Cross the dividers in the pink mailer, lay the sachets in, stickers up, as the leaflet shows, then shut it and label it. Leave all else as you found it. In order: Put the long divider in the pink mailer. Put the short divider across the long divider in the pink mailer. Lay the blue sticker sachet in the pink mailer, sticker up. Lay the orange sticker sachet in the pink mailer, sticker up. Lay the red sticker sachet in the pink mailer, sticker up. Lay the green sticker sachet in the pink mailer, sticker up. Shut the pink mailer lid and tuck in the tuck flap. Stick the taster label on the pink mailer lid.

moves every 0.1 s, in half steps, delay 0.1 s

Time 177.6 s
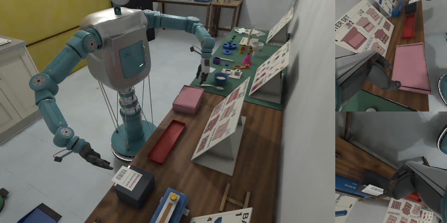C540 R431669367589500453514596526011t515529624i515565626m506543574e352615440 L543655512472595512479482596029t515484624i515423626m507456574e537599599

R525502484
R532504479500498500500
R534504480
R534502482i500501500
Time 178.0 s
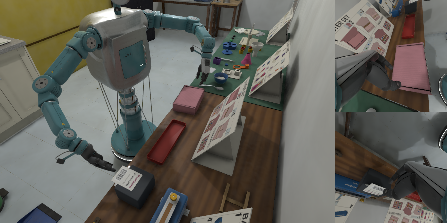C540 R435669364589500454514596526011t515529624i515564626m506543574e357617438 L543655512472595512479482596029t515484624i515423626m507456574e537599599

R529502485
R524502487
R519502490
hold
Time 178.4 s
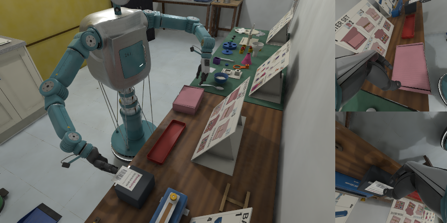C540 R441670360589500454514596526011t515529624i515565626m506543574e364620436 L543655512472595512479482596029t515484624i515423626m507456574e537599599

R502500499
hold
hold
Rt500504500i500494500
hold
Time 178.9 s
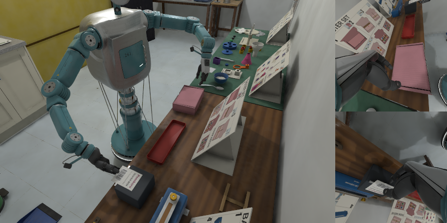C540 R443670360589500454514596526011t515529624i515565626m506543574e365621436 L543655512472595512479482596029t515484624i515423626m507456574e537599599

Rt500504500i500494500
Rt500504500i501494500
Ri501494500
Rt500504500i501494499
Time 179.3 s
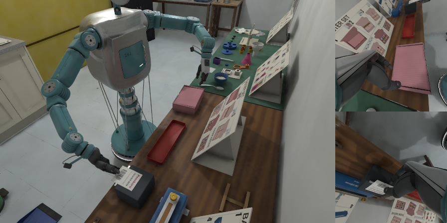C540 R443670360589500454514596526002t515534624i516557626m506543574e365621436 L543655512472595512479482596029t515484624i515423626m507456574e537599599

Rt500504500i501494499
Rt500504500
Rt500504500
Rt500501500i500499500
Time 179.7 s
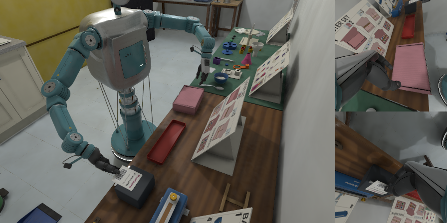C540 R443670360589500454514596526000t515537624i517552625m506543574e365621436 L543655512472595512479482596029t515484624i515423626m507456574e537599599

Rt500504498i500496498m500500499
Rt500508497i501491497m500500497
Rt501505498i501495498
Rm500500497
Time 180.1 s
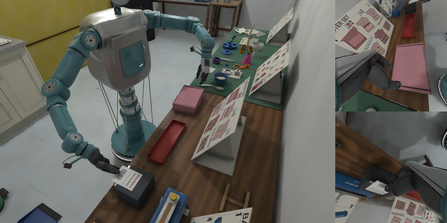C540 R443670360589500454514596526000t515538624i517551625m506544573e365620436 L543655512472595512479482596029t515484624i515423626m507456574e537599599

Ri501495498m500500497
Rm500500497
Rm500500497
Rm500500497
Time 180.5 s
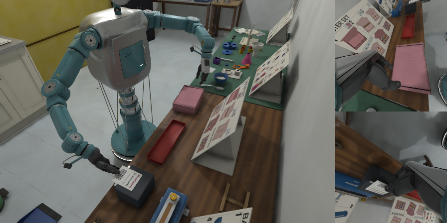C540 R443670360589500454514596526000t515539624i517551625m506544569e365621436 L543655512472595512479482596029t515484624i515423626m507456574e537599599

Rm500500497
hold
hold
R488484505 Lt500494500i500506500
R478464513 Lt500489500i500511500
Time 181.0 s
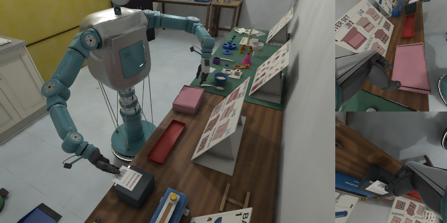C540 R443670360589500454514596526000t515539624i517551625m506544566e365621436 L543655512472595512479482596029t515484624i515423626m507456574e537599599

R476446529505498505500i501494498m500501499 Lt501490499i501510499m500500499
R491434543512498509500 Lt500499500i500502500m499500500
R529442563523496516500t500504499 Lt500498500i500502500
R562452580528494519500t501506499i501494498m500500499 Lt501491498i501510498m500500499
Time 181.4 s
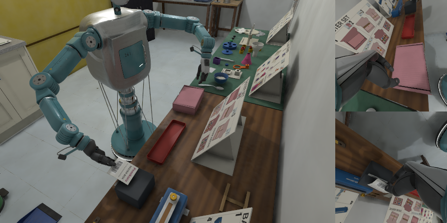C540 R439660365589504455510595530000t516539624i517551625m506544565e355609435 L543655512472595512479482596014t515474624i516433625m506456574e537599599

R577460586530494522500t501507498i501492497 Lt502476493i503524492m500500497
R579468586529494524500t501508497i501491496m500500498 Lt500501500i500501500m500500501
R581472588528496521500t500507498i501492497 Lt499507502i499491502m500500501
R580476590526496521500t500505498i501494498 Lm500500502
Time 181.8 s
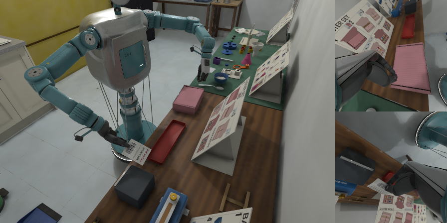C540 R454652383588527461495587548000t515539624i517550625m506544564e358602432 L543655512472595512479482596000t516461621i517448621m506456572e537599599

R575478595524494520500t501503499i501496499
R570480598522494518500m500500501
R565484601521494516500m500500502
R562486604517494515500t500504499
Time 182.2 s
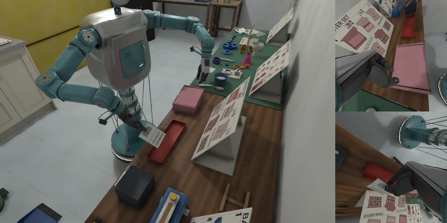C540 R469648403584545470481576562000t516539624i517550625m506545563e370608429 L543655512472595512479482596012t515473624i516434625m506456574e537599599

R558488605514494512500
R555490609510494511500
R553490608506496508500
R555490609504496507500
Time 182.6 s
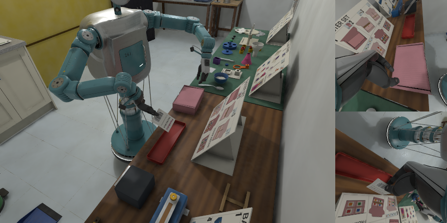C540 R481646425580555478472568568000t515539624i517550625m506545565e383612428 L543655512472595512479482596013t515473624i516434625m506456574e537599599

R558490607501496504500
R562488606498496501500
R559490608494496500500
R557494609492496500500
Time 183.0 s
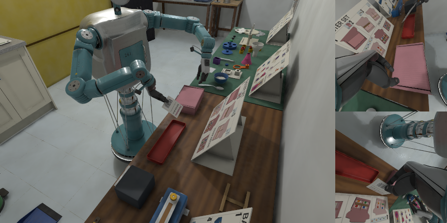C540 R493644448579558480468566568000t515539624i517550625m506545565e400616430 L543655512472595512479482596013t515473624i516434625m506456574e537599599

R553496610488498497500
R550500612485498494500
R548506613482500491500t501505499i501495498
R547510615480500489500t501506498i501493497
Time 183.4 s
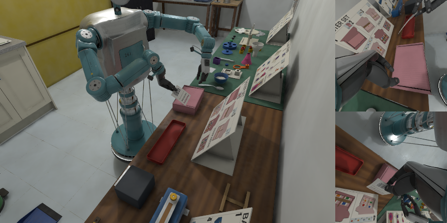C540 R505643471580555477467572561000t515539624i517550625m506545565e419619437 L543655512472595512479482596013t515473624i516434625m506456574e537599599

R546522611477502486500t501507498i501492497m500500499
R544534602477502484500t501508497i501491496
R535548581479502486500t501509497i501490496m500500498
R526556560480500489500t502511496i502488495e534518552
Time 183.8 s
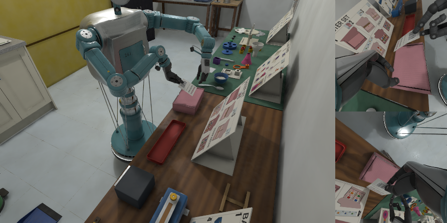C540 R515647494584543468476584549000t516539624i517550625m506545564e436623451 L543655512472595512479482596013t515473624i516434625m506456574e537599599

R516560533487500493500e518506525
R507554512493500494500e502504509
R500532502
R498512500t501509497i501490496
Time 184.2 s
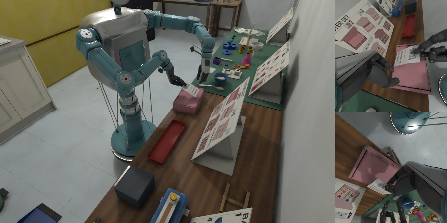C540 R519658502587534463482590540000t516540624i517550625m506545563e441625458 L543655512472595512479482596013t515473624i516434625m506456574e537599599

Rt500504499i500494498m500501500
Rt500503499i500496498m500500501
Rt501503499
R500502500498500501500t501504499m500500502 L497504495
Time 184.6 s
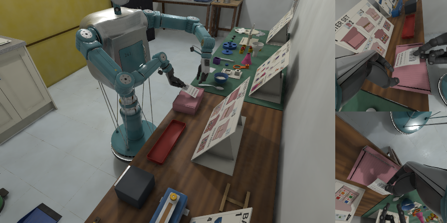C540 R519660502587534463482590540000t515539624i517550625m506545563e440626458 L543655512472595512479482596013t515473624i516434625m506456574e537598599

R500506502495498503500 L493510486
R501508502491498504500 L488518474
R501508502488498505500 L485522469e501504471
R501510502488498505500 L484524467
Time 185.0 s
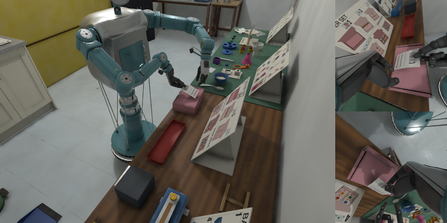C540 R519661502587534463480591536000t515539624i517551625m506545565e441625459 L542657509472595512479482596013t515473624i516434625m506456574e537600597

R501510504488498505500 L485524463
R501512502491498504500 L483526463
R500518502493498502500 L484528467500498500500
R500520502 L487530476
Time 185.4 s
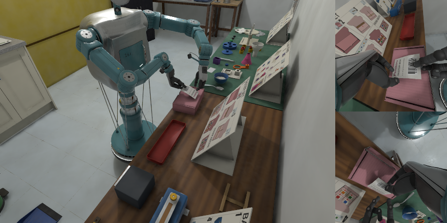C540 R519663503586534461476593528000t515539624i517551625m506545565e444625462 L538662501472595512479482596013t515473624i516434625m506456574e537602589

R500520502 L493534488
R500516500 L497530495
L498520500
L498510500
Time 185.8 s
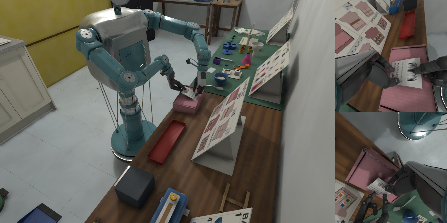C540 R519667503586534462476593527000t515539624i517551625m506545565e443626462 L537669498472595512478482596013t515473624i516434625m506456574e535605586

hold
R500500500 L500504500
Li499499501
hold
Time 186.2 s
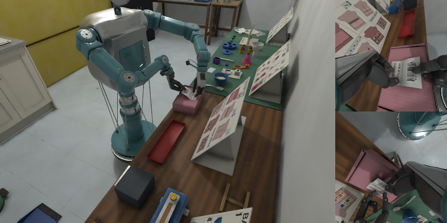C540 R519667503586534462476593527000t515539624i517551625m506545565e443626462 L536670498472595512478482596012t515473624i516435625m506456574e535606586

L500502502
hold
Rt501503499i501496499 Li499498500
Rt500501500i500499500
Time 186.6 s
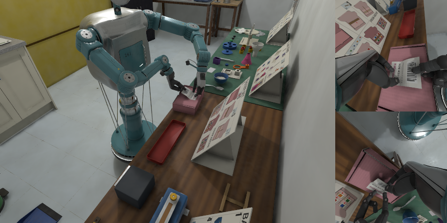C540 R519667503586534462476593527000t515539624i517551625m506545565e443626462 L536670498472595511478482596012t515473624i515435625m506456574e535606586

Rt500499500i500501500 Li499497500
Rt500498500i500501500
Rt500498500i500502500
Rt500497500i499503500
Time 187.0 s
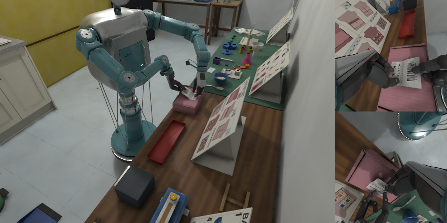C540 R519667503586534462476593527000t515538624i517552625m506545565e443626462 L536670498472595511478482596012t515473624i515435625m506456574e535606586

Rt500494500i499508500m500500501
Rt500490500i498515499m500499505
Rt500492500i498517499m500500504
Ri498515499m500499507 Li500497501
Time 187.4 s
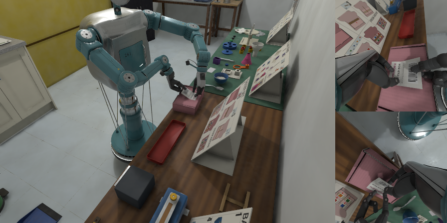C540 R519667503586534461476593527005t515532624i516558625m507545566e443626462 L536670498472595511478482596012t515473624i515435625m506456574e535606586

Ri499510500m500499504
Rm500499504 Li500496501
Ri499504501
Ri499503502 Li499496501
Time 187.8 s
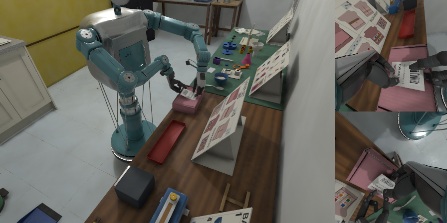C540 R519667503586533461476593527014t515528624i515570624m507543573e443626462 L536670498472595511478482596012t515473624i515435625m506456574e535606586

hold
Ri500501501
Ri500500501 Li499495501
Ri500499501
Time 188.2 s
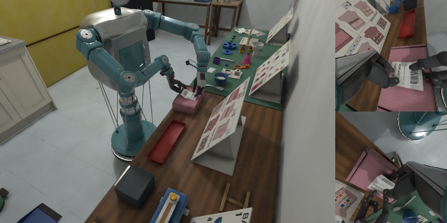C540 R519667503586534462476593527015t515527624i515571625m507543574e443626462 L536670498472595511478482596012t515473624i515435625m506456574e535606586

Ri500499500
Ri500497500
Ri500496499
hold
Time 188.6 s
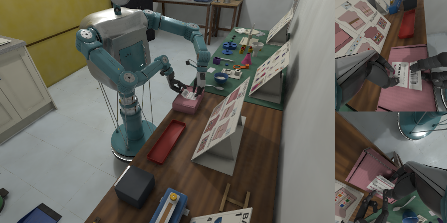C540 R519667503586534462476593527015t515527624i515570626m507543574e443626462 L536670498472595511478482596013t515473624i515434626m506456574e535606586

hold
hold
hold
R500500498 Li500496500
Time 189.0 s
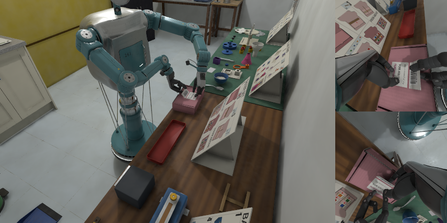C540 R519667503586534462476593527013t515527624i515567625m507543574e443626462 L536670498472595511478482596013t515473624i515434626m506456574e535606586

hold
hold
L500502500
hold
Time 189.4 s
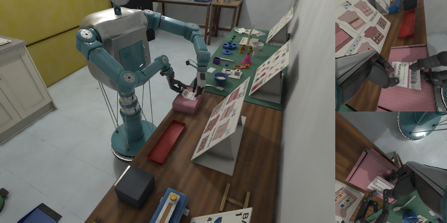C540 R519667503586534462476593527013t515527624i515567625m507543574e443626462 L536670498472595512478482596013t515473624i515434625m506456574e535606586

Li499497501
hold
R495498503
R491498504 L500504500
R489498503 L500506500
R493498502
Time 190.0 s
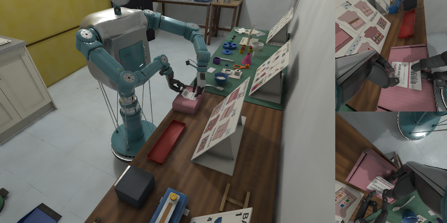C540 R518666503586533462476593527013t515527624i515567625m507543574e443627462 L536670498472595511478482596013t515473624i515434625m506456574e535606586

R500500500 L500500500500500500500
hold
hold
hold
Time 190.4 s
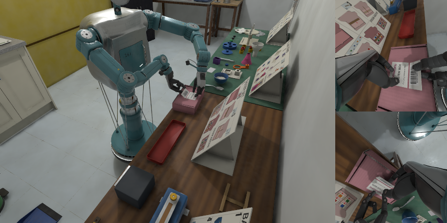C540 R518666504586534462476593527013t515527624i515567625m507543574e443627462 L536670498472595511478482596013t515473624i515433626m506456574e535606586

hold
Li499498500
hold
R493500504 L502504500502502500500
R479500509 L501508502502504500500
R468500513 L501510504502506500500i500499500
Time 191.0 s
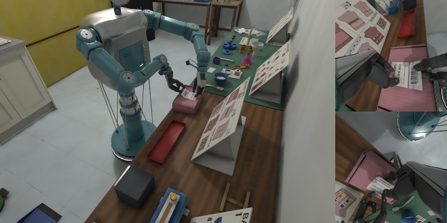C540 R516666504586534462476593527013t515527624i515567625m507543574e442627462 L536670498472595512479482596013t515473624i515433625m506456574e535606586

R466500512
R468504511
R473508508e497498495
R483514504e502492492 L499508504
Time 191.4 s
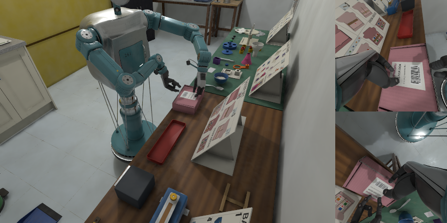C540 R509667507586534462476593527013t515527624i515567625m507543574e440629461 L537670498473595512481482597013t515473624i515433625m506456574e535606585

R492520498e502492492 Li499500500
R499524496e499498496
R503524497 Li499500501
R505520497
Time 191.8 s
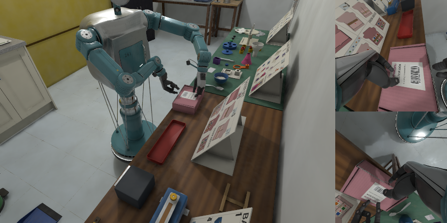C540 R508671506586533461476593527013t515527624i515567625m507543574e440628460 L536670498473595512481482597013t515473624i515433625m506456574e535606585

R507516498
R509510496 L497510505
L492510506
L485510511
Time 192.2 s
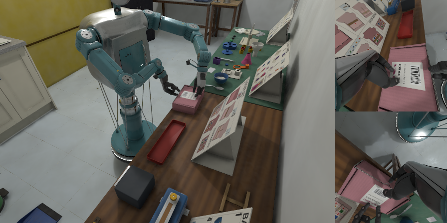C540 R509674506586533461476593527013t515527624i515567625m507543574e440628461 L536670498473595512481482597013t515473624i515433626m506456574e535606586

R502500500 L476510515502500500500i500500499
L471512515
L471510515
L469508515
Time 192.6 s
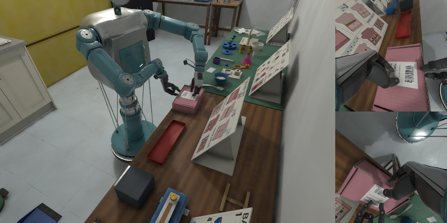C540 R510674506586534462476593527013t515527624i515567625m507543574e440628461 L532670500473596512481483597012t515473624i515435625m506456574e535606588

L469508517
L469508517i500498501
L467508514
L469508515
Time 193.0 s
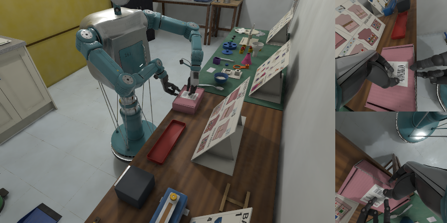C540 R510674506586534462476593527013t515527624i515567625m507543574e440628461 L526671503473596512481482597012t515473624i515435625m506456574e536606591

L469508515
L472508514i500498501
L474508512
L479508511i500497501
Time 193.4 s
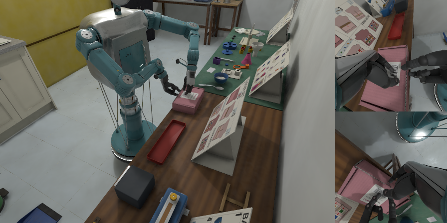C540 R510674506586534462476593527013t515527624i515567625m507543574e440628461 L521671505473596512481483597012t515473624i515435625m506456574e536607594

L483510510
L487510509
hold
hold
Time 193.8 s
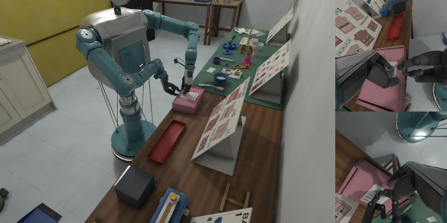C540 R510674506586534462476593527013t515527624i515567625m507543574e440628461 L519671506473596512481483597013t515473624i515434626m506456574e536607595

Rt500498500i500501500 L495508503
Rt500493500i500507500 L496494507t500506500i499491500e504488501
Rt500488500i500511500 L499480512t500511500i499484500
R500498500 L506464518t500511500i500484499
R500496500t500494500 L510456527i500494500
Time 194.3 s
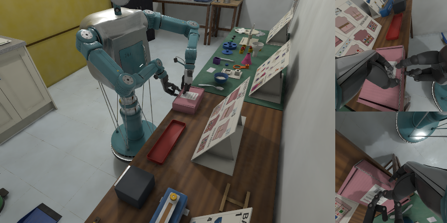C540 R510674506586534462476593527022t515521624i515573625m507543574e440629461 L518669508473595513481482596022t515478624i515426626m506456574e536605596

R502496499 L515456539i500502500
R507496496 L519458546i500504500
R514498493 L519462548
R520498493 L517466546
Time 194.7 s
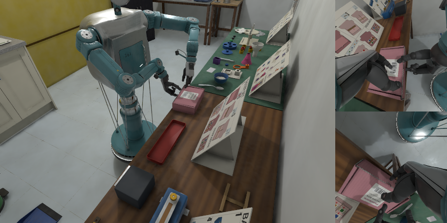C540 R510673505586534462476593527031t515515624i515578625m507543574e440628460 L521660515473595513481482596031t515485624i515421626m506456574e537600604

R525500490 L516470543
R528500488 L515472539
R526500486 L513476532
R526500488 L510480525
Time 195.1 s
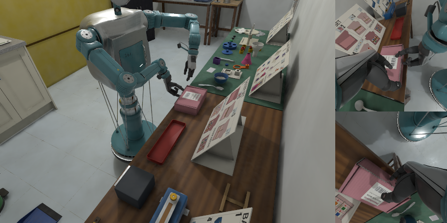C540 R515673503586534461476593527031t515515624i515578625m507543574e442627461 L525653524473595512481482596031t515485624i515422625m506456574e535597614

R521500489 L506488516
R516500494
hold
hold
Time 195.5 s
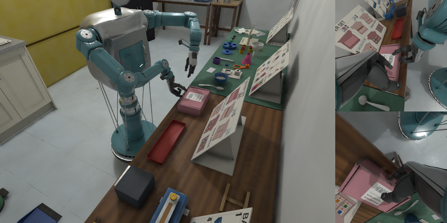C540 R520673501586534462476593527031t515515624i515578625m507543574e443626461 L526651528473595513481482596031t515485624i515422625m506456574e534595618

hold
hold
hold
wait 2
R478494505
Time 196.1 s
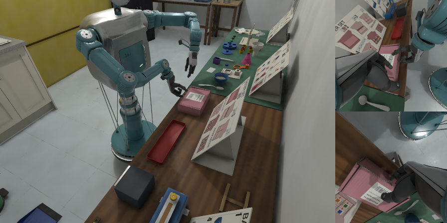C540 R520673501586534462476593527031t515515624i515578625m507543574e443626461 L526651528473595513481482596031t515485624i515422625m506456574e534595617

R459486506
R451468492
R455452472e480478458
R460446463e479470453
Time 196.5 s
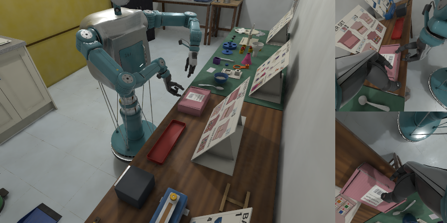C540 R513669501586534462476593527031t515515624i515578625m507543574e440626458 L526651528473595513481482596031t515485624i515422625m506456574e534595617

R464448464
R469456467
R476464473
R485480484
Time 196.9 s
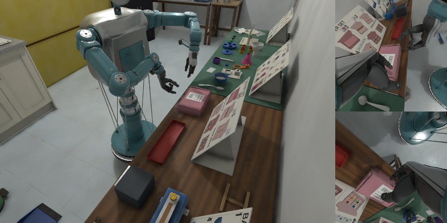C540 R505659494586534462476593527031t515515624i515578625m507543574e436621449 L526651528473595513481482596031t515485624i515422625m506456574e534595617

hold
hold
hold
hold
